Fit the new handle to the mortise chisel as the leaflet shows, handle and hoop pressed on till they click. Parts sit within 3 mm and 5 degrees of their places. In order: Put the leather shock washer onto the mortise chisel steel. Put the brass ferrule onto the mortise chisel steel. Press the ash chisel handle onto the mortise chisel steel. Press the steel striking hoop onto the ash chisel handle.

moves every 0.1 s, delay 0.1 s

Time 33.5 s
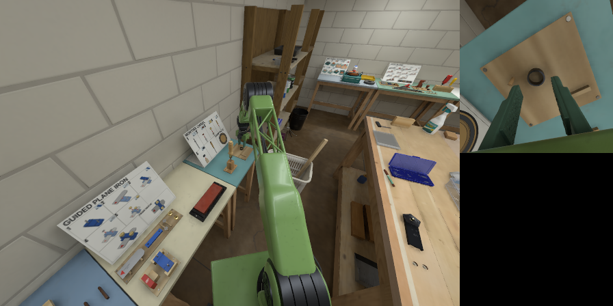C542 R528713510500600500571499429044e534570427 E491542

hold
R500505501
R500510501
R500516501
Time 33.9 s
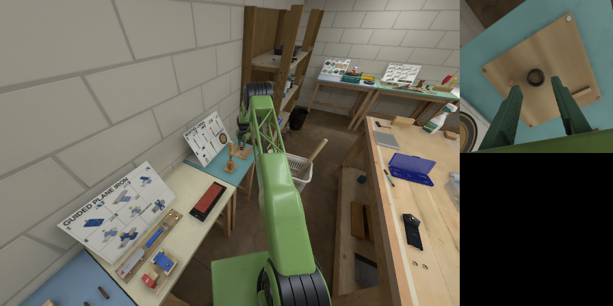C542 R528714510500600500571500429044e534570427 E491542

R500520500500500501500
R500518500
R500512500
hold
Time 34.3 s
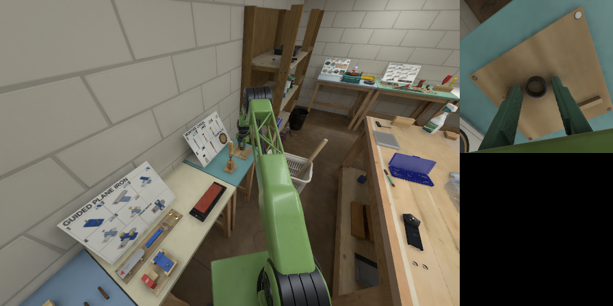C542 R528721510499600500571500429044e534575429 E491542

R500502500
R500501500500500500460
R500500500500500500460
R500500500500500500460
